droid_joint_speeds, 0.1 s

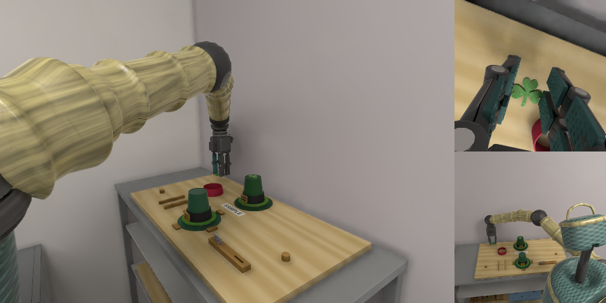R joints 106 -2 36 47 -37 -67 54, 983 26 74, 0 0 -100, -42 -91 0, 34. Torso joints 622. Base. Camera 16 -531 411, 86 47 -22, 47 -88 -3

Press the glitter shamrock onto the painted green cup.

[0.55, 0.27, -0.05, 0.92, 0.08, 0.21, 0.28, 0.72, -0.001, 0.000, 0.000, 0.00]
